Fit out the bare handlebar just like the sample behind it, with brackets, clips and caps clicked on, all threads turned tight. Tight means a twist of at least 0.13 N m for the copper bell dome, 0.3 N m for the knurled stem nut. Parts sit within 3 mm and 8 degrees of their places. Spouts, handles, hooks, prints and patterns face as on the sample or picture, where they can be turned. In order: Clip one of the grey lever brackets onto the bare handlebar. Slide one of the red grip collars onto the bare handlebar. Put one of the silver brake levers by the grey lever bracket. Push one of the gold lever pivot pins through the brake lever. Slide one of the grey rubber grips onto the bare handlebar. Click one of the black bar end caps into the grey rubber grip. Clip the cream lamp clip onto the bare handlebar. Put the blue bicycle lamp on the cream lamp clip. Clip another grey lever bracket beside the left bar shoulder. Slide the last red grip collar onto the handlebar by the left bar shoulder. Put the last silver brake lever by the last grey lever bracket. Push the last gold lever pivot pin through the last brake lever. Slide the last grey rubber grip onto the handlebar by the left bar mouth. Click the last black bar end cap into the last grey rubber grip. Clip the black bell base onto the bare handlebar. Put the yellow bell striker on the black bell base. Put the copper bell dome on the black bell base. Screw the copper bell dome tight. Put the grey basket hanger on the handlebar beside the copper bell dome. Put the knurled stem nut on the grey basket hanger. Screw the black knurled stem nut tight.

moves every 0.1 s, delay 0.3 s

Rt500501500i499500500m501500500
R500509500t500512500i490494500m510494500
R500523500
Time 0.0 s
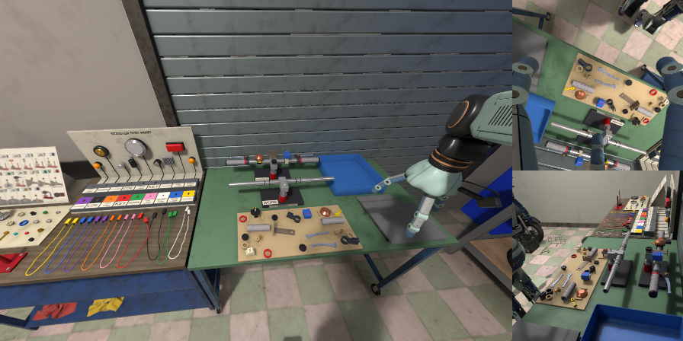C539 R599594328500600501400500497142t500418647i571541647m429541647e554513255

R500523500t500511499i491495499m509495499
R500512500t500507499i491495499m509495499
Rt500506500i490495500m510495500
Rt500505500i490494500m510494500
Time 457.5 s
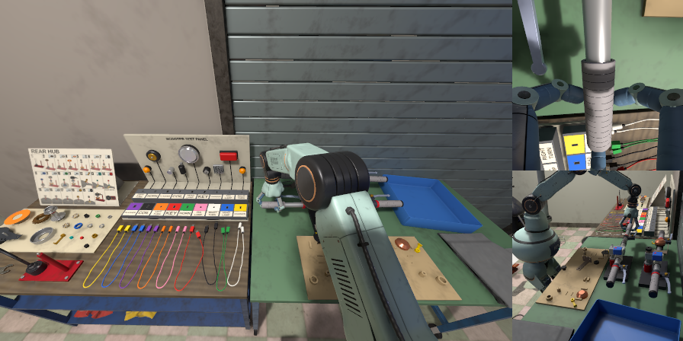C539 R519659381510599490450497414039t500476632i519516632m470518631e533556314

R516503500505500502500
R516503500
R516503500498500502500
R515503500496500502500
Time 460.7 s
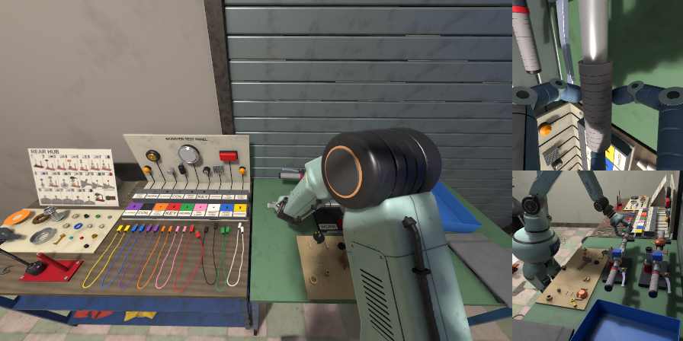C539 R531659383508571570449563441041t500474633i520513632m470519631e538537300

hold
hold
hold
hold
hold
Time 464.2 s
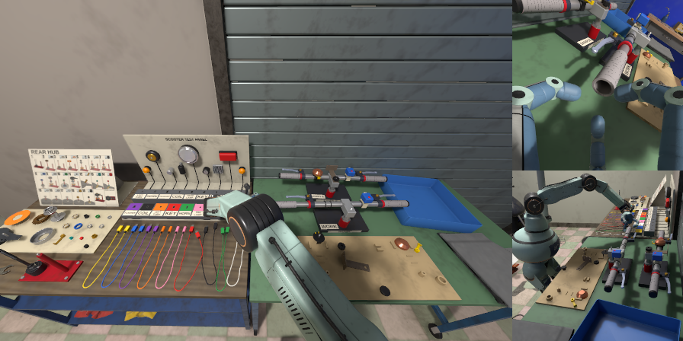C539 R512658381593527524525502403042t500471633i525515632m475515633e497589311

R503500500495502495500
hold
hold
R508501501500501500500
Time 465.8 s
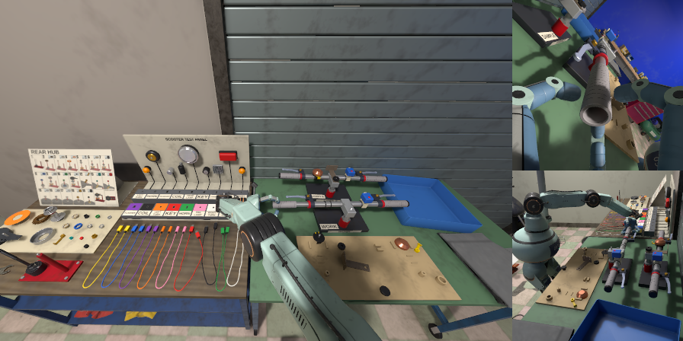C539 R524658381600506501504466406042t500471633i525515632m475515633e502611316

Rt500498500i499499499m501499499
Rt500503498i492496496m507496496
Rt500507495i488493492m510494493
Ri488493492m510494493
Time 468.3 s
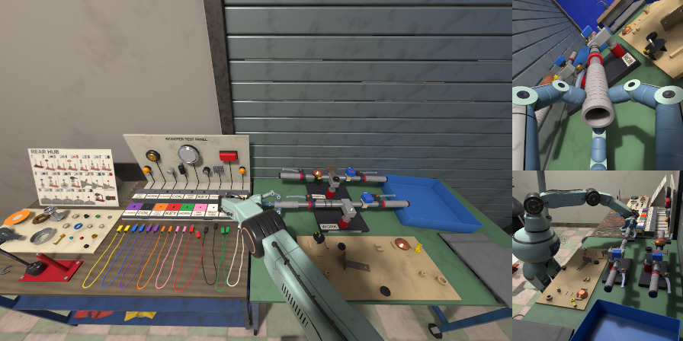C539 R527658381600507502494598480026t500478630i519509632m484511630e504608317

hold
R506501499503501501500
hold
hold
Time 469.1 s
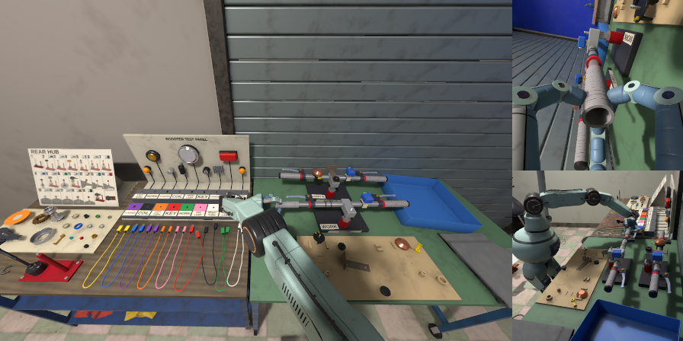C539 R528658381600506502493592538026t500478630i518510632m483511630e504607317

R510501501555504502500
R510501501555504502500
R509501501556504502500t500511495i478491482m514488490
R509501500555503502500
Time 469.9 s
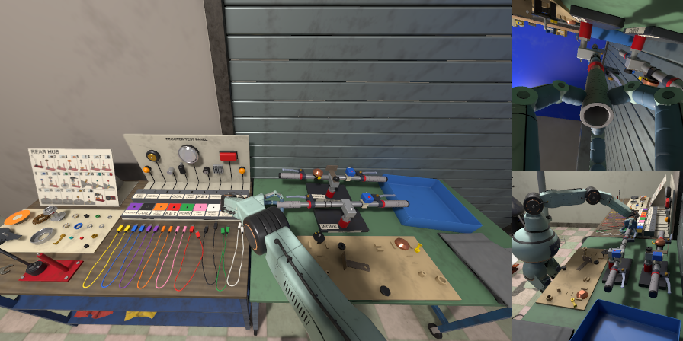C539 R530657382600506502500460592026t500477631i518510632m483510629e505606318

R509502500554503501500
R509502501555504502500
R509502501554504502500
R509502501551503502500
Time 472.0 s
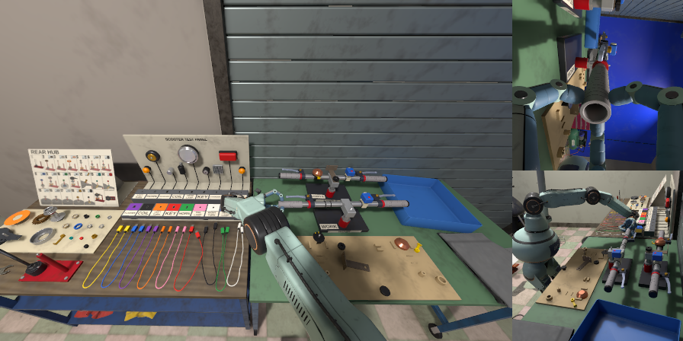C539 R530657381600506502506410457030t500475631i519511631m480511630e505606318

hold
Rt500500501i502501501m500501502
Rt500504498i494496496m506497497
Rt500511494i486491490m514492490
Rt500516491i480489485m519489485
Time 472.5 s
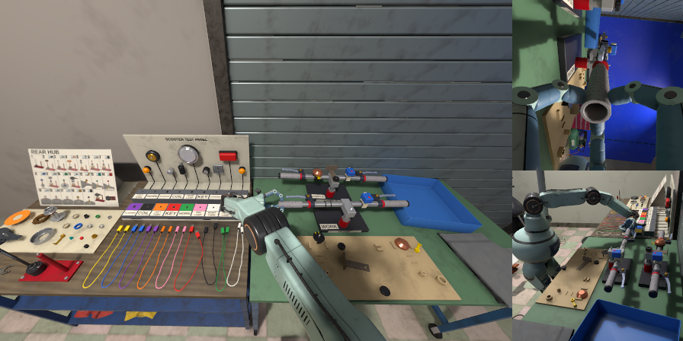C539 R530657381600506502506410457028t500477632i518511632m481511632e505606318

Ri482490486
Rt500514491
hold
hold
R502500500480499500500t500513492i483490487m517490487
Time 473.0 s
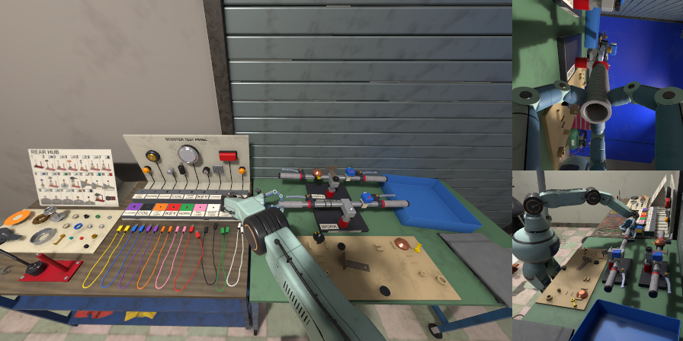C539 R530657381600506502506410457026t500478632i517510631m482510631e505606318

R505500500460497500500
R507501500452497500500
R509501500451497499500
R509501500450497499500i484487488m520492487
R509500500450497500500
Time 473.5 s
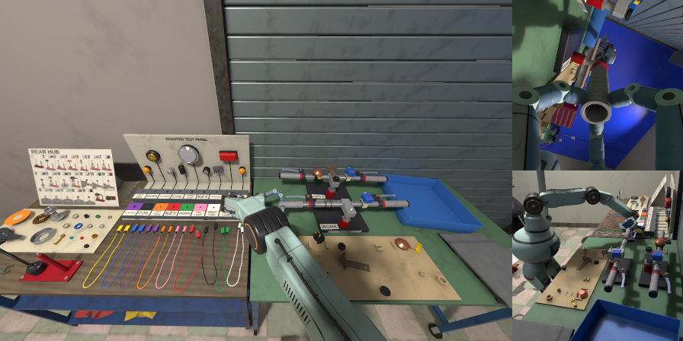C539 R530657381600506502507400493026t500478632i516512631m480509631e505605318

R509500500450497500500
R509500500450497500500
R509500500450497499500
R509500500451497499500i484486486
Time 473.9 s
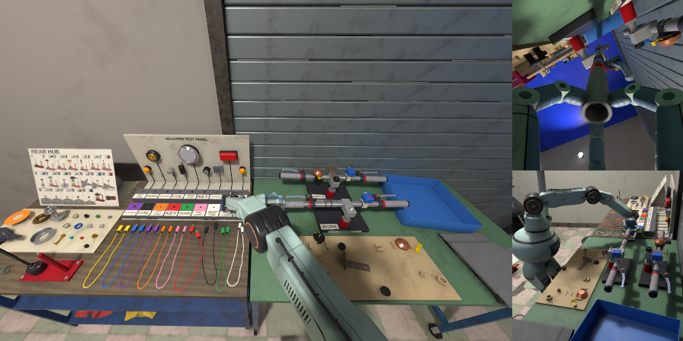C539 R532657381600507502504420560026t500478631i516512631m481510630e506604318

R509500501451497500500
R509500501451497500500
R508500501450496500500
R508500501453497500500
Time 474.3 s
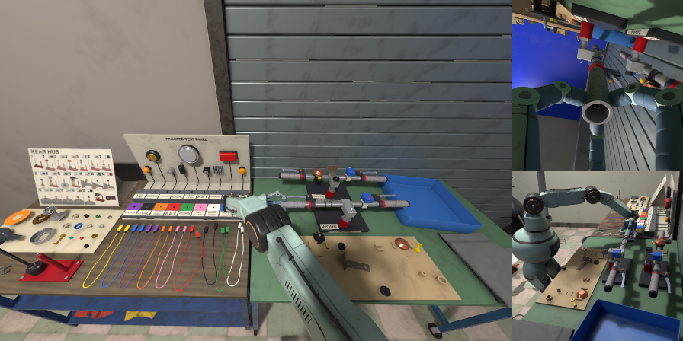C539 R533657381600506502500480598026t500479630i517512631m481510630e506604318

R507500501470498500500
R507500501488499500500
hold
R506500501
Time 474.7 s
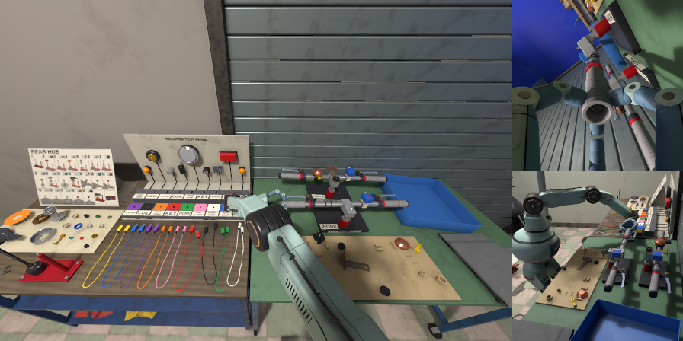C539 R533657381600507501496545589026t500479630i517512631m481510630e507603319

R506500501496499501500
R507500501479498501500
R509501501460498500500m520492488
R510501501451497500500
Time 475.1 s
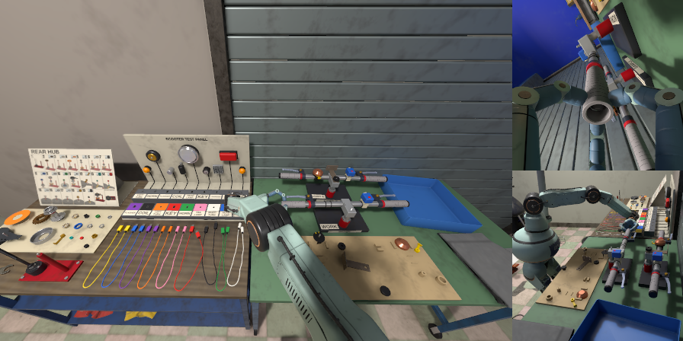C539 R534657381600506502495549587026t500479630i517512631m481510630e507603319

R510501501448496500500
R510501500449496500500
R510501501449497500500
R510501501449497499500
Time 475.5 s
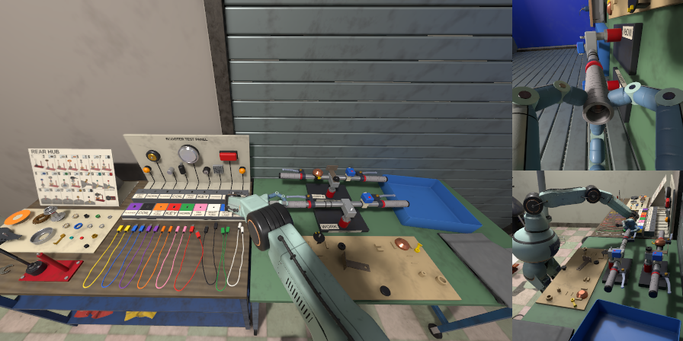C539 R534657381600507501493588547026t500479630i517512631m481510631e507603319

R510501501448497500500t500512495i484485486m520492486
R510501501449497500500
R510501500450497500500
R510500500450497500500
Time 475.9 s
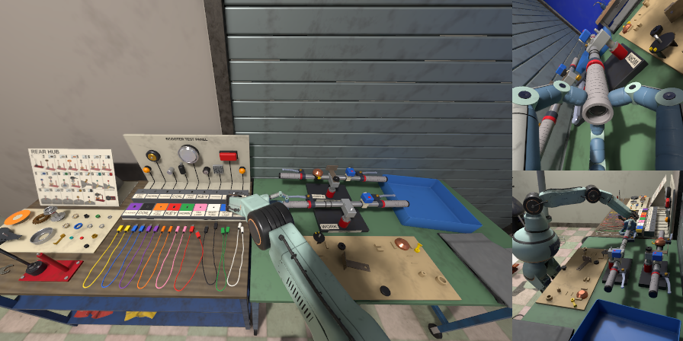C539 R536657381600506501494596474026t500479630i517512631m481510631e508602319

R510500500453497500500
R509501500470498500500
hold
R507500501497500501500
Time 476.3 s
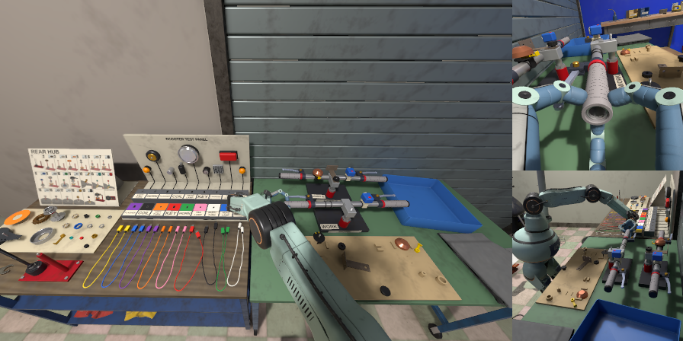C539 R537657381600506501498554416026t500478631i517511630m482510631e509602319

hold
hold
R508501501517501501500
R508501501534503501500
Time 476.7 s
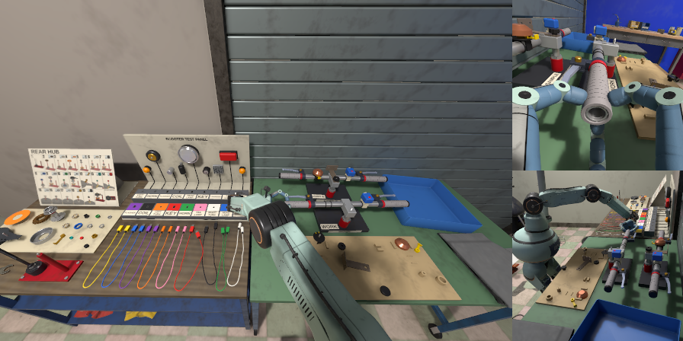C539 R537657381600506502499539408026t500478631i517511630m482510631e509601320

R509500500542503502500
R509499500543503502500t500513493i481489487
R509499500544503501500
R509500500544503501500i479491488m515488487
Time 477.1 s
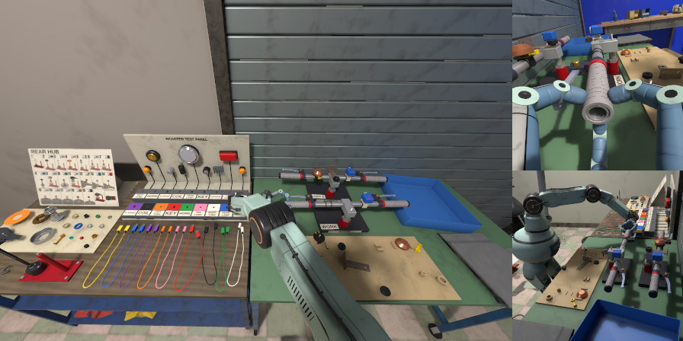C539 R538658381600506501497565424027t500478631i521509630m485513630e509601319

R509500500544503502500i477494488m513485488
R509500500541503502500i476497489m511483489
R509500500526502501500i476498488m510481489
Rt500514492i477496488m511483489
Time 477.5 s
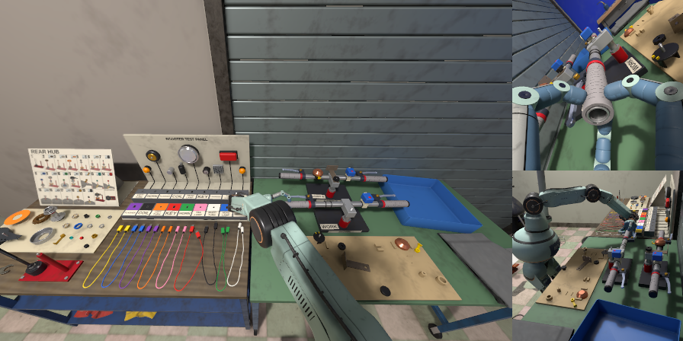C539 R538658381600507502494597478028t500478631i523504629m488517629e509601320

hold
hold
R505500500502500500500t500507496i488497495m507492495
R503500500t500499500i499500500m501500500
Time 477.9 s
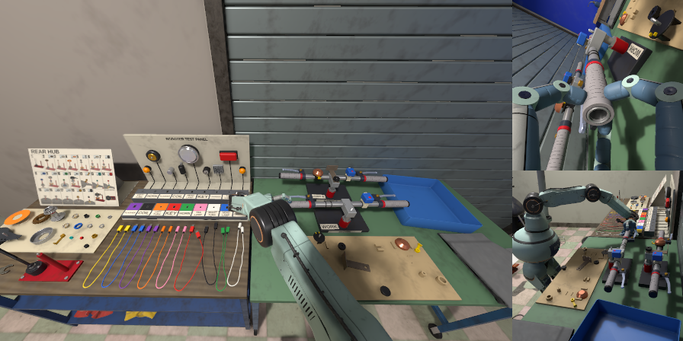C539 R538658381600507502493599508028t500478631i522504630m488517629e509600320

R501500500t500498500i502501500m499501500
R499500500t500495500i504502500m496502500
hold
R499500500t500497500
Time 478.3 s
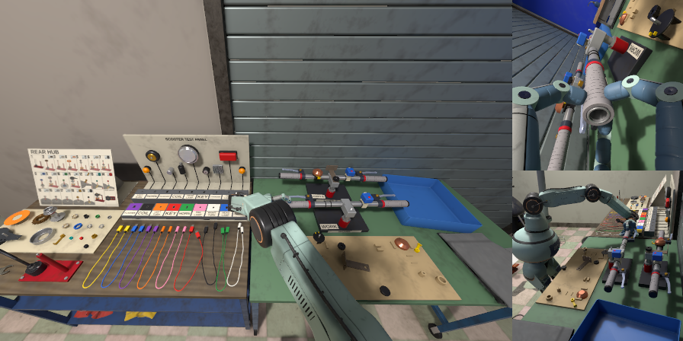C539 R538658381600507502493599509028t500478631i522504630m488518629e509600320

R498500500t500498501i500504502m494499502
R495500499i499506502m493497502
R483497494i499506502m493496502
R473492487501500501500t500499501i500505502m495497502
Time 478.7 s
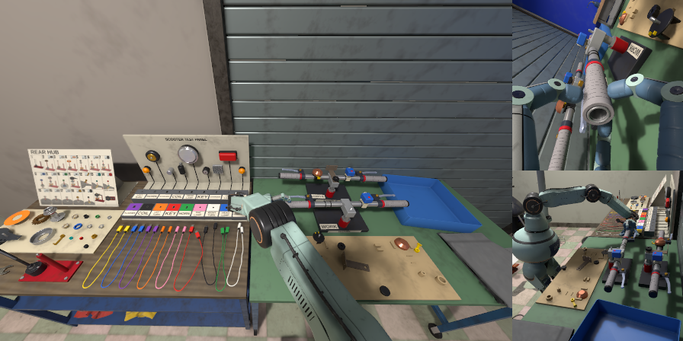C539 R537658381600507502493599509036t500473631i526506630m484519629e508601320

R481486471505501505500i500503501
R497483457511501510500m499499501
R521487455516502515500
R536495461517504517500
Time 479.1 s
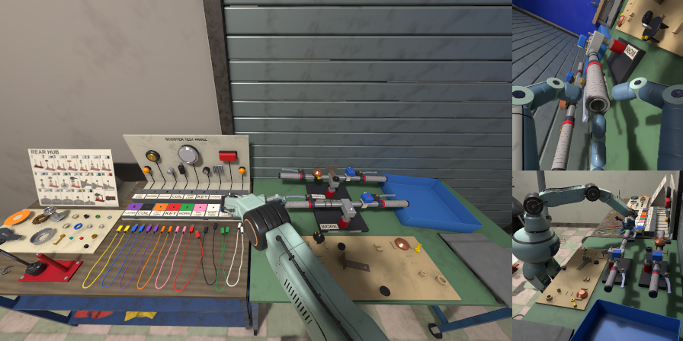C539 R529656377600509502491599511040t500472632i525513632m476515632e505600318

R527499477511504511500
R510500492
R501501499500501501500
hold
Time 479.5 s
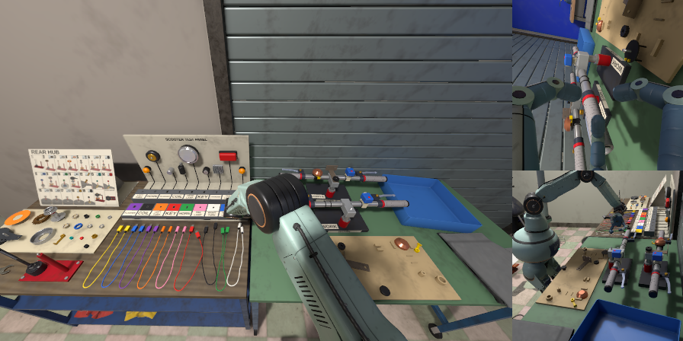C539 R538652360596527504473591532041t500471633i525514633m476515633e508570312

R504500498501501502500
R520500486509503510500
R538500473518506518500
R547499466522509522500
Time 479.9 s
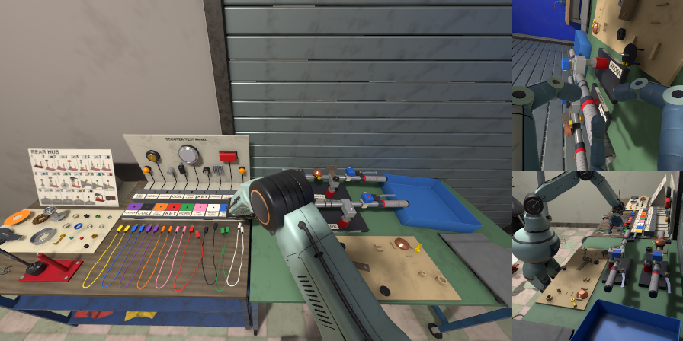C539 R539652359596529503472590533041t500471633i525514633m476515633e510567311

R546500465521512524500
R543500467520514524500
R542500468519515524500
R542501469517516523500
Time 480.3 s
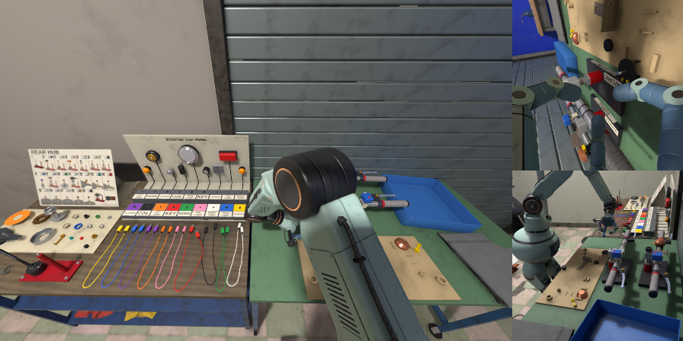C539 R555653348585552505455568558041t500471633i525514633m476515633e521550306

R542501468515518524500
R541501469513519524500
R542501468512520523500
R543501467510521523500
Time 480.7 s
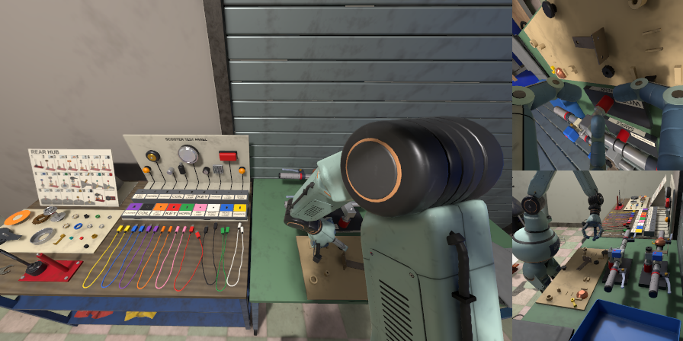C539 R573654334563577506454532583041t500471633i525514633m476515633e540531292

R542501468508521522500
R540501471506518519500
R538501474504516516500
R537504475503515515500
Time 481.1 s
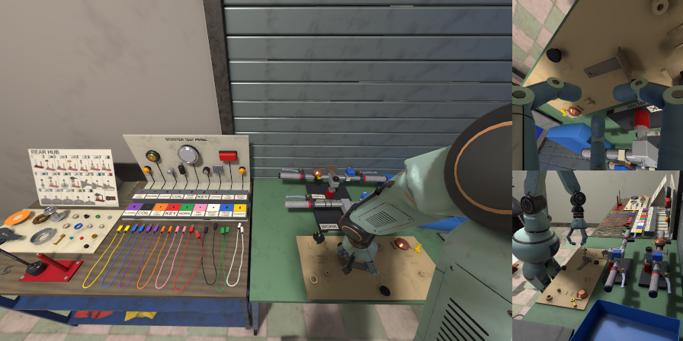C539 R591655320534594505476503597041t500471633i525514633m476515633e555521278

R536511475502515515500
R532515477502513513500
R518509488501507507500
R504503496500502502500
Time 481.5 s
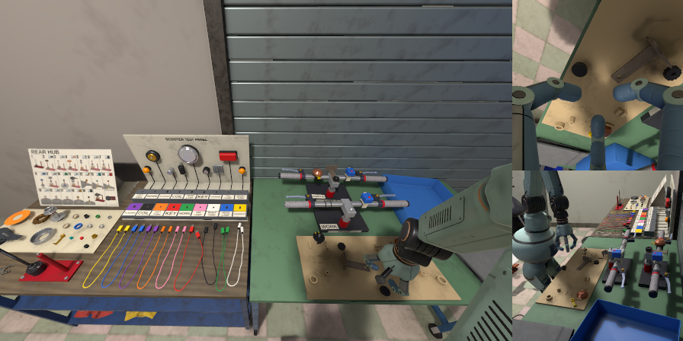C539 R607657308512599506501494600041t500471633i525514633m476515633e567520272

hold
R499500500
Rt500499501i501501501m499500501
Rt500492507i508505507m492504507
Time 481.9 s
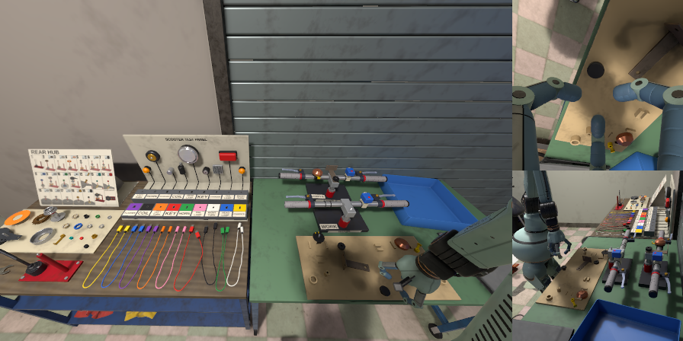C539 R613660303503600507511493599041t500471633i525514633m476515633e576522273

Rt500477514i523514515m476513515
Rt500457514i537522514m463521514
Rt500456506i534520507m466520507
Ri526515500m475515500
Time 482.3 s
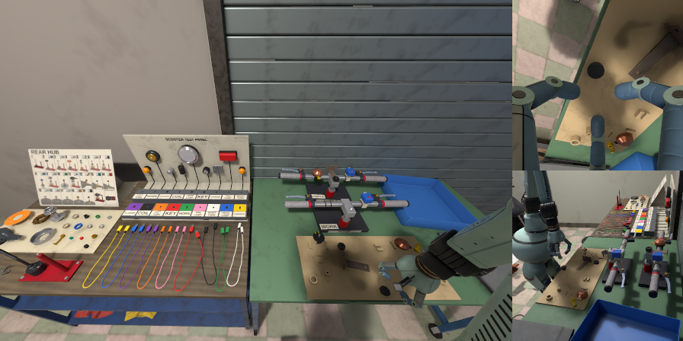C539 R613660303503600507511493599050t500467637i529516637m472517637e576522273

Rt500487498i513507498m487507498
Rt500496499m494503498
hold
Rt500508500i493496499m507496499
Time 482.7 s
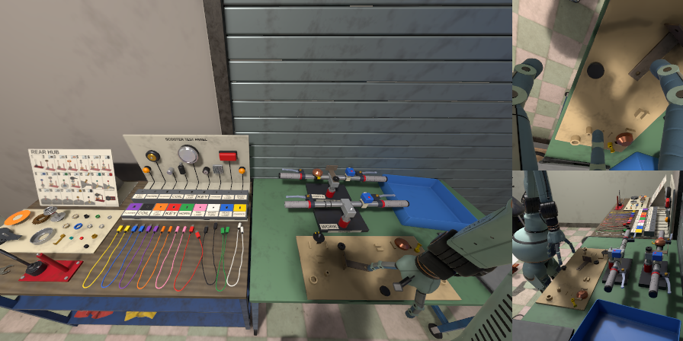C539 R613660303503600507511493599142t500420647i568539648m432539648e576522273

R500501500t500514500i490494500m510494500
R500502500i491495500m510494500
R500503500500499500500t500508500i491495500m510495500
R500503500t500505500i491495500m510495500
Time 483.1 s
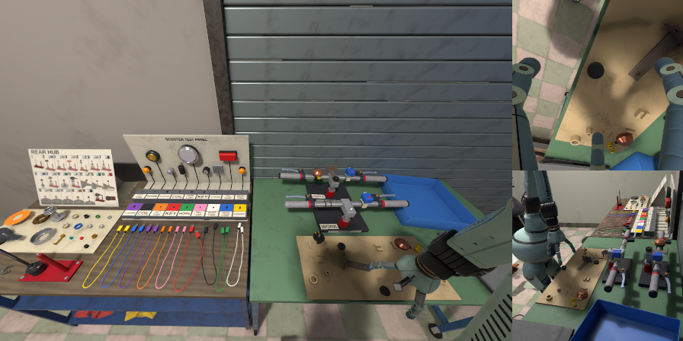C539 R613660303503600507511493599142t500420647i569540647m431540647e576522273

R500502500500499501500t500504500i491495500m510494500
R500502500500498501500t500505500i491495500m510494500
R500502500t500507500i491495500m510494500
R500503500500499500500t500508500i491495500m510494500
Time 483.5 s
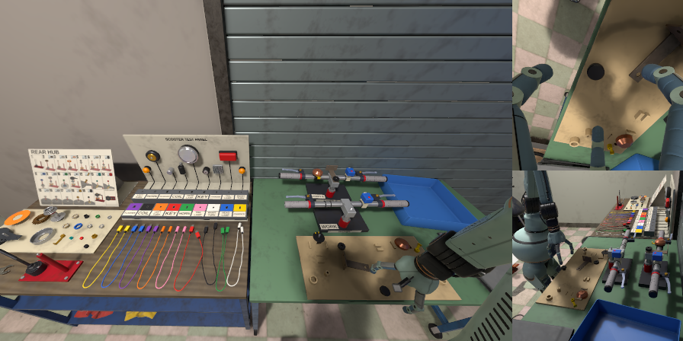C539 R613661303503600507510493599111t500435647i555532647m446531647e576523274

R500503500500498500500t500508500i491495500m510494500
R500503500t500508500i490495500m510494500
R500503500500498500500t500508500i490494500m510494500
R500503500500498501500t500508500i490494500m511494500
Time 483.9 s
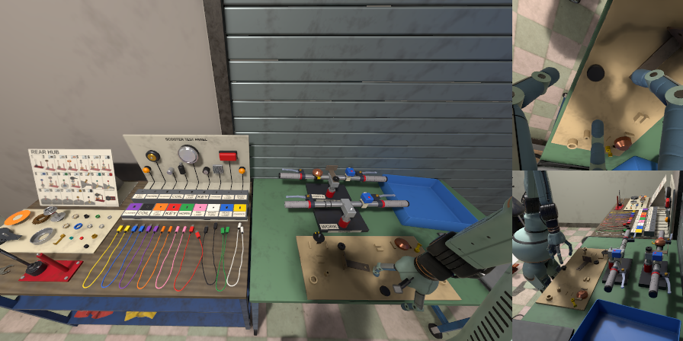C539 R613662303502600507508493599092t500442647i546527647m456525647e577524275

R500502500500498501500t500511500i489493500m510494500
R500502500500498500500t500512500i490494500m505497500
R500503500500498500500t500512500i494497500m504498500
R500503500t500513500i496498500
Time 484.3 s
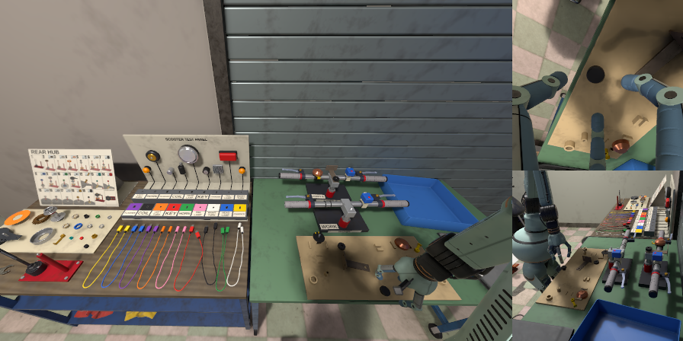C539 R613663303501600507505493600065t500453647i534519647m470518647e579524275

R501503500500499500500t500504499i493496498m507496498
R500503500500498500500t500501500i499499500m501499500
R500503500t500503500
R500503500500499501500t500504500i502501500
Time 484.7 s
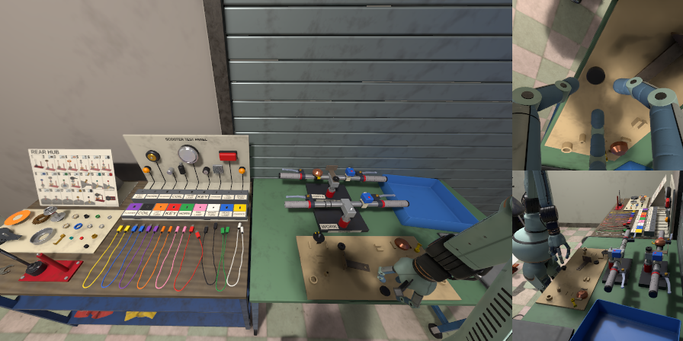C539 R613665303501600507502493600044t500468647i526515647m475515647e579525276

R500502500
R500502500500499500500
R500502500
R500502500
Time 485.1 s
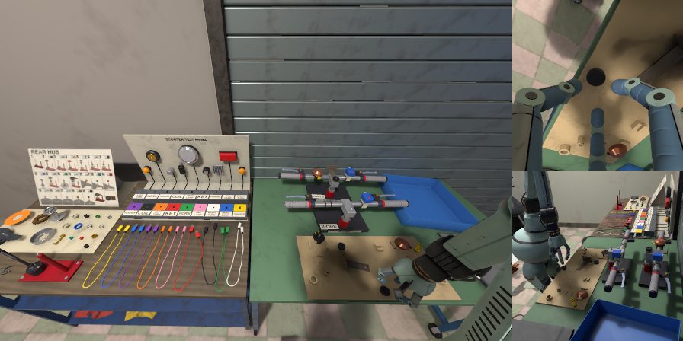C539 R613666303500600507500493600041t500470647i524514647m476514647e581526277

R500502500
R500502500
R500502500
R500502500
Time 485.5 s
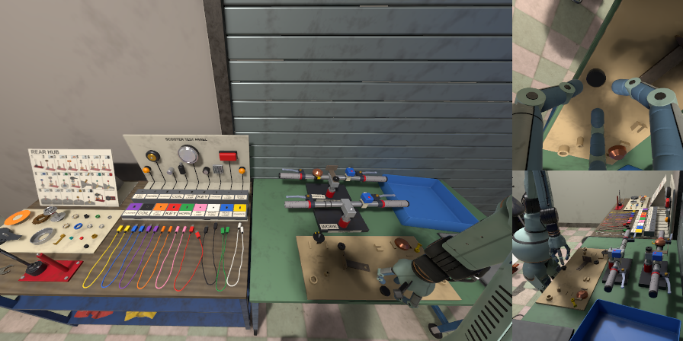C539 R613667303500600507499493600040t500471647i525514646m476514647e581526277

R500502500
R500502500
R500502500
R500502500
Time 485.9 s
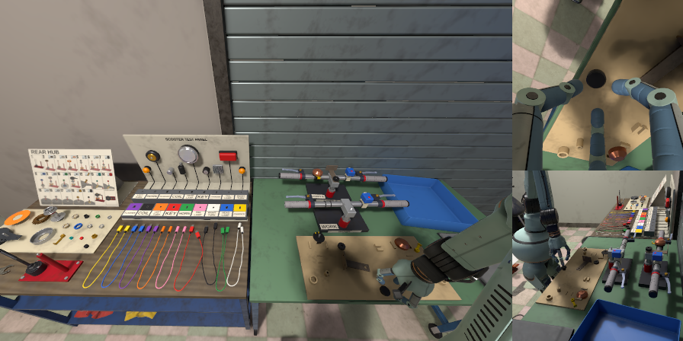C539 R613668303500600507499493600041t500471647i525514646m476514647e582527278

hold
hold
R499504500500488500500
R498508499500476500500
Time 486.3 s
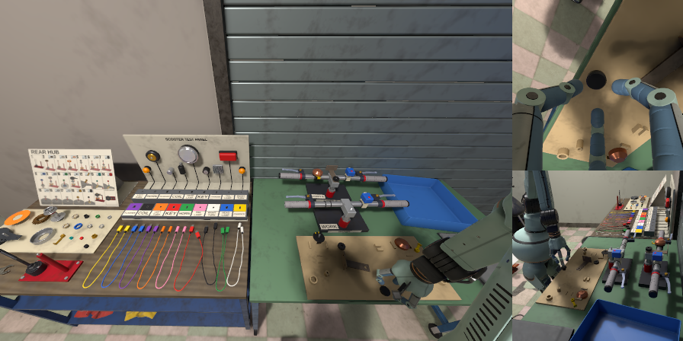C539 R613668303500600507499493600041t500471647i525514646m476514647e582527279

R498511499499472500500
R499512500499474500500
R500515500500485500500
R500517500500495500500
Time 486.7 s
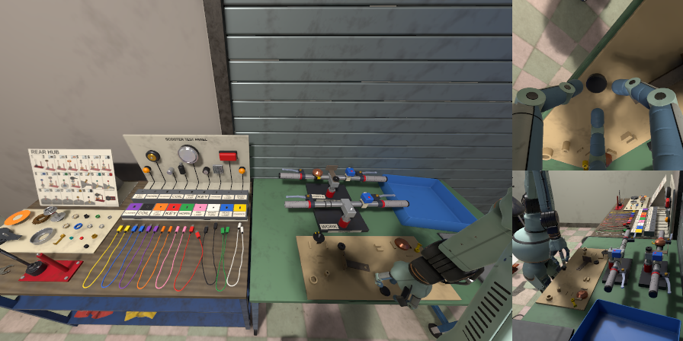C539 R613671303499600506477494597041t500471647i525514646m476514647e583528280

R500512500
hold
hold
hold
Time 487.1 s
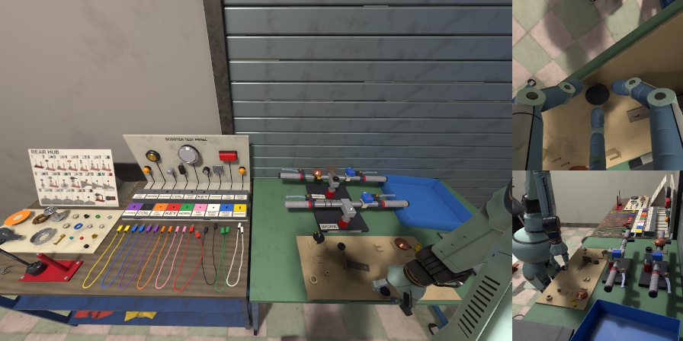C539 R613677303497600505458495591041t500471647i525514646m476514647e587533284

Rt500505500i496498500m505497500
hold
Rt500505500i496498500m505497500
Rt500505500i496498500m505497500
Rt500505500i496498500m505497500
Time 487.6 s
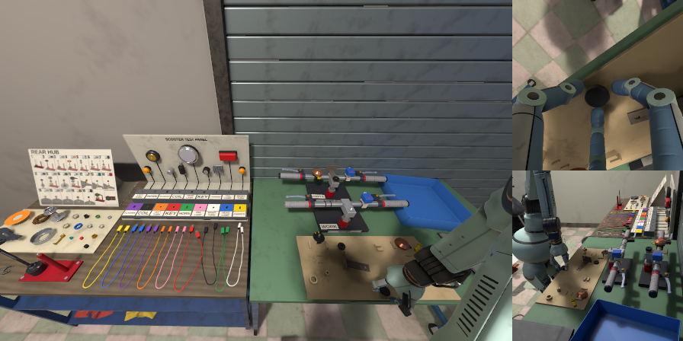C539 R613678303497600505459495591036t500474647i523513646m477513647e588534284

Rt500501500i496498500m501499500
Rt500504498i496497498m506497497
Rt500510495i488493494m514492493
Rt500516492i482489489m520488488
Rt500513494i485492492m516490491
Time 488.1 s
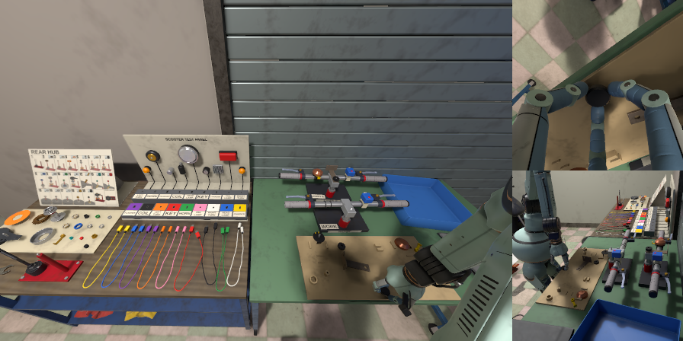C539 R613678303498600505459495591028t500478647i520511647m481511648e588534284

R500498500t500512495
R500494500
R500489500
R500485500
